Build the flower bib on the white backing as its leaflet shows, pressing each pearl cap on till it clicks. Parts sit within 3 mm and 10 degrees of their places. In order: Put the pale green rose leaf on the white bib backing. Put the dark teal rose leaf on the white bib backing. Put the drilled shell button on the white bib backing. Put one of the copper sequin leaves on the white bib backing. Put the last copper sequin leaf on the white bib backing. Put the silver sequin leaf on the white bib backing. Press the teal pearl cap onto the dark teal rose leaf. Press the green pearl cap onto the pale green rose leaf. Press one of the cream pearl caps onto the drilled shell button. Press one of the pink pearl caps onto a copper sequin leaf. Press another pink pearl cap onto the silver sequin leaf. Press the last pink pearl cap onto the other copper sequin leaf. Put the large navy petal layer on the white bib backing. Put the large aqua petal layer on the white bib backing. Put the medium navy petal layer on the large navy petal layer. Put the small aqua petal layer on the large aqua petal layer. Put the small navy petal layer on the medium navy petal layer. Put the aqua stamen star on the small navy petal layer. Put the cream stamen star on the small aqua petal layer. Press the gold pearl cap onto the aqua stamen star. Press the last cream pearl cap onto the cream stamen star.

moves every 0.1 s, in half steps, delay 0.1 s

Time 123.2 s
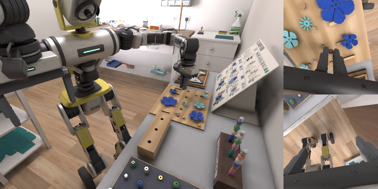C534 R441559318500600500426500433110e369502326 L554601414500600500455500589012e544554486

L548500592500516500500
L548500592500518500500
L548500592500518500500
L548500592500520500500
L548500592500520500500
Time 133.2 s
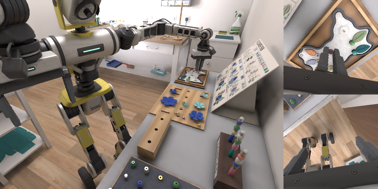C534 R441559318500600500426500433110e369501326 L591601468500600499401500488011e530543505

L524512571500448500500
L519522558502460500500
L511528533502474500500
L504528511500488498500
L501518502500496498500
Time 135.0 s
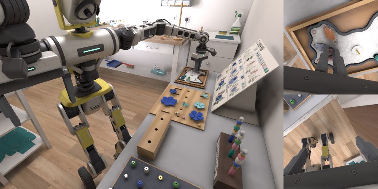C534 R441559318500600500426500433110e369502326 L596610483500600500413500450011e528543507

L500514500
L500518500
L500500500
hold
hold
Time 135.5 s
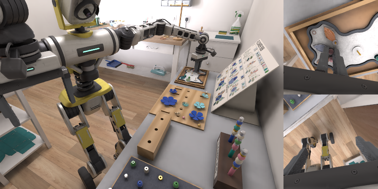C534 R440559318500600500426500433110e369502326 L596610483501600500414501450011e528543507

hold
hold
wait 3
L500500500500500500510
L500500500500500500505
L500496500
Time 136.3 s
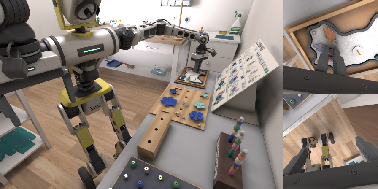C534 R441559318500600500426500433110e369502326 L596610483500600500413500450021e528543507

L499478498
L496460491500500500506
L483456461500502500500
L469464431
L459480412500504500500
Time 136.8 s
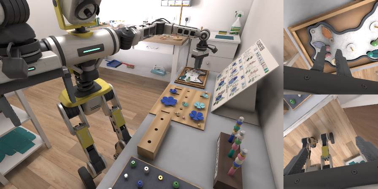C534 R441559318500600500426500433110e369502326 L594603479500600500413500450022e528542508

L457494404500504502500
L456500401500504502500
L456500401500504500500
L455500403500504500500
L456500401500504502500
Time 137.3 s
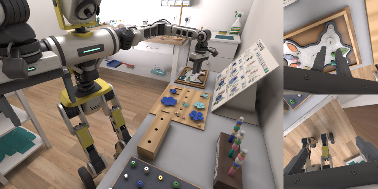C534 R441559318500600500426500433110e369502326 L582601453500600500411500454022e531544504

L456500401500506502500
L457500402500506500500
L457500404500504500500
L455500403500504500500e535524438
L455500403500506500500e535518428
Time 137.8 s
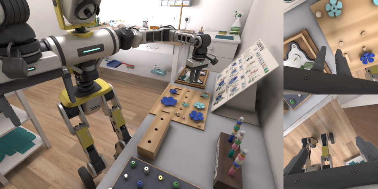C534 R441559318500600500426500433110e369502326 L570601426500600500409500458022e541552491

L456500401500506502500e532520423
L456500401500504502500e528524416
L457500404500504500500
L457500404498504500500
L455500403498504500500
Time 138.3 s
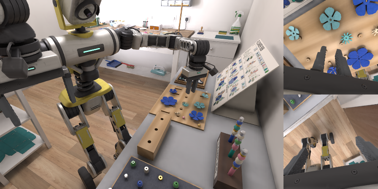C534 R441559318500600500426500433110e369502326 L558601398500600501408500462022e549558469

L457502405500504500500
L460502408500504500500
L465506422
L473514440500502500500
L484522463
